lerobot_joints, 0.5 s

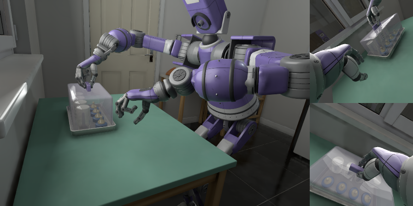R joints 136 47 -107 97 -109 53 -116, 629 -162 948, 2 18 -98, 100 -2 2, 10, tips 15 34 124, 24 59 125, 5 59 125, -10 43 56. L joints 117 64 -99 121 41 -30 48, 539 125 898, 29 -21 -93, -75 55 -36, 40, tips 15 -20 124, 24 -75 125, 7 -74 125, -10 -40 66. Torso joints 354. Base. Camera 750 676 1142, -46 -83 -30, -88 47 7
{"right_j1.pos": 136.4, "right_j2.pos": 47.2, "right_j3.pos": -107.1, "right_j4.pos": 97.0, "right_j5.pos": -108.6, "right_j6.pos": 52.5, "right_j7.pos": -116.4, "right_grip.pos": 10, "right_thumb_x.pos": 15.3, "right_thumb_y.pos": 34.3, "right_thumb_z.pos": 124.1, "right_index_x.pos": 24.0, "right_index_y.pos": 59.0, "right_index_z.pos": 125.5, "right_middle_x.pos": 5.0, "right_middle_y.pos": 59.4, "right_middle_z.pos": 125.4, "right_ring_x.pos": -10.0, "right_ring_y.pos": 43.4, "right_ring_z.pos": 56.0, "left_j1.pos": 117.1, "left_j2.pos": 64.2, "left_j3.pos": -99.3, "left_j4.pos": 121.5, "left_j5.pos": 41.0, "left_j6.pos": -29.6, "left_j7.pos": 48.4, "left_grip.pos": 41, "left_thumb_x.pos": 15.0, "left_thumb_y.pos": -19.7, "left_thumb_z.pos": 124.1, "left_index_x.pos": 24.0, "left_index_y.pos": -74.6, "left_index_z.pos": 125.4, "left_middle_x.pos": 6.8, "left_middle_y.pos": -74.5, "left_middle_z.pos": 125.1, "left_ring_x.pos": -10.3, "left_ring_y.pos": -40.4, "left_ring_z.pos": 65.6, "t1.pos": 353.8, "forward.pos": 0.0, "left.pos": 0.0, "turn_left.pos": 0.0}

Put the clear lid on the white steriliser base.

{"right_j1.pos": 135.1, "right_j2.pos": 47.8, "right_j3.pos": -107.3, "right_j4.pos": 97.4, "right_j5.pos": -110.1, "right_j6.pos": 51.0, "right_j7.pos": -115.9, "right_grip.pos": 0, "right_thumb_x.pos": 19.6, "right_thumb_y.pos": 63.2, "right_thumb_z.pos": 111.1, "right_index_x.pos": 21.0, "right_index_y.pos": 42.6, "right_index_z.pos": 118.8, "right_middle_x.pos": 4.9, "right_middle_y.pos": 46.3, "right_middle_z.pos": 119.2, "right_ring_x.pos": -10.0, "right_ring_y.pos": 43.5, "right_ring_z.pos": 56.0, "left_j1.pos": 117.1, "left_j2.pos": 64.3, "left_j3.pos": -99.3, "left_j4.pos": 121.5, "left_j5.pos": 40.9, "left_j6.pos": -29.6, "left_j7.pos": 48.4, "left_grip.pos": 42, "left_thumb_x.pos": 14.9, "left_thumb_y.pos": -20.1, "left_thumb_z.pos": 124.1, "left_index_x.pos": 24.0, "left_index_y.pos": -74.1, "left_index_z.pos": 125.4, "left_middle_x.pos": 6.7, "left_middle_y.pos": -74.1, "left_middle_z.pos": 125.1, "left_ring_x.pos": -10.4, "left_ring_y.pos": -40.9, "left_ring_z.pos": 65.4, "t1.pos": 353.8, "forward.pos": 0.0, "left.pos": 0.0, "turn_left.pos": 0.0}
